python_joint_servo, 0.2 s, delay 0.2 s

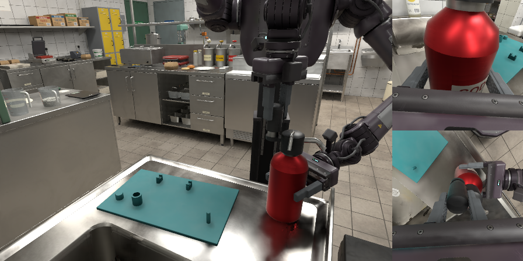R joints 116 12 -114 89 -71 25 127, 497 -23 1125, 0 0 -100, -64 77 0, 32. L joints 19 41 -66 93 10 10 -142, 511 12 946, 63 -75 -17, -77 -64 0, 84. Torso joints 856. Base. Camera 1043 -62 1299, -89 -24 -38, -25 97 -3
right.servo_j([2.016, 0.205, -1.993, 1.561, -1.243, 0.431, 2.214])
right.gripper.move(0.032)
left.servo_j([0.336, 0.722, -1.151, 1.622, 0.169, 0.173, -2.475])
left.gripper.move(0.084)
torso.move(0.856)
base.move(0.000, 0.000, 0.000)

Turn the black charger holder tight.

right.servo_j([1.997, 0.206, -1.973, 1.555, -1.272, 0.412, 2.794])
right.gripper.move(0.042)
left.servo_j([0.334, 0.721, -1.150, 1.620, 0.169, 0.175, -2.470])
left.gripper.move(0.060)
